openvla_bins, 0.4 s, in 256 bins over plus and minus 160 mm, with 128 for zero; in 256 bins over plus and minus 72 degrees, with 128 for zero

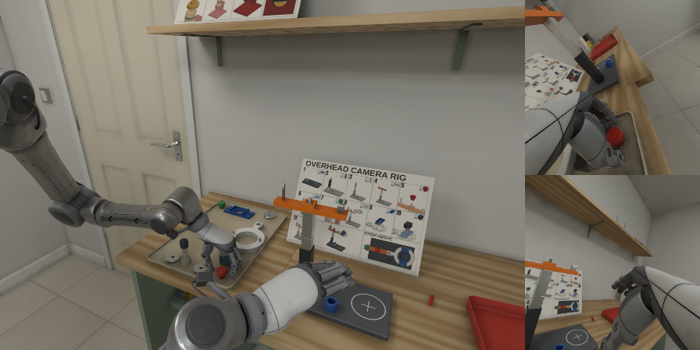R 93 208 539, 49 39 78, 75 -64 -16, 104, tips 9 -10 133, 25 112 135, 6 113 135, -11 113 131. L -120 279 874, 0 92 39, -99 -6 14, 45, tips 13 -20 134, 25 -81 136, 7 -81 136, -11 -44 72. Base. Camera 624, -1 -92 -38

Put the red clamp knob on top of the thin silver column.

128 128 128 128 128 128 255 128 128 128 128 128 128 128 128 128 128 128 128 128 128 128 128 128 128 71 129 124 128 128 134 128 128 134 128 128 128 128 128 128 128
